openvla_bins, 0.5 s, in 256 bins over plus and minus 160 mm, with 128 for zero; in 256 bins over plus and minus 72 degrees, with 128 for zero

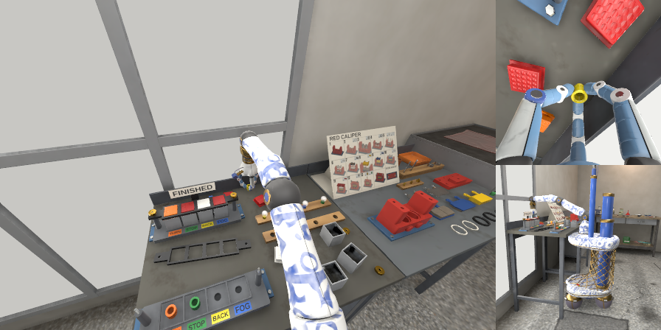R 7 104 858, 2 83 56, -29 -53 79, 20, tips 0 -16 145, 16 9 146, -16 9 146. Base. Head -4 34. Camera 1465, 0 -83 -56

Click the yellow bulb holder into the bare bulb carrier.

133 125 53 128 128 128 8 128 128 128 127 129 129 128 129 128 128 128 128 128 128
